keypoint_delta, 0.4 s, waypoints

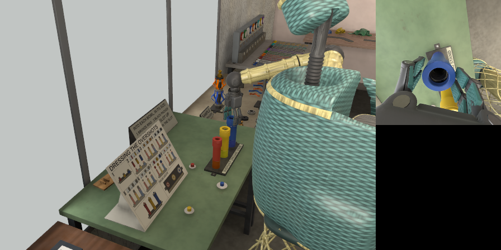R 246 886 1717, 1 100 0, 55 0 -84, 70. Base. Camera 1064, 0 47 88, 100 0 0

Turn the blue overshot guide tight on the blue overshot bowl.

R500500500461500442539499559 B500500500
